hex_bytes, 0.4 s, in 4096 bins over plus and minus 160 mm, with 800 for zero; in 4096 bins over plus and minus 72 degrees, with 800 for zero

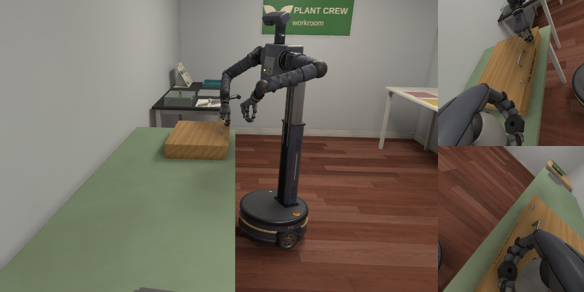R 69 666 2385, 0 100 0, 4 0 -100, 26, tips 16 25 124, 24 65 124, 6 67 124, -10 43 55, -22 42 51. L 181 505 1910, 0 100 0, 60 0 -80, 26, tips 15 -25 124, 23 -66 125, 7 -66 125, -10 -43 56, -22 -42 51. Base. Camera 1588, 1 33 94, 100 -2 0

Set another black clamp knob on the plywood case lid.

7F48038018027F9A92E12800800800800800800800800800800800800800800800800800800800800800E3A800800800800800800800800800800800800800800800800800800
